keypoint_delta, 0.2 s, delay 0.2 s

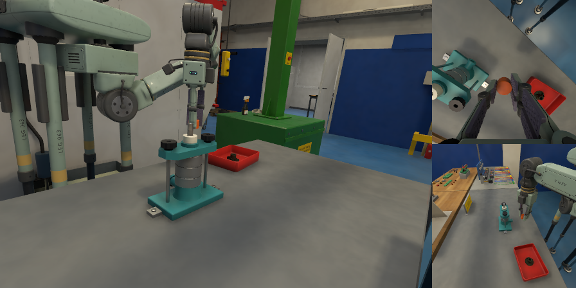R -51 114 634, 0 100 0, 7 0 100, 26. Base. Camera 273, 2 27 96, 100 -7 0

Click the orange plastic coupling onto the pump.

R503444439508500525491500475 B500500500
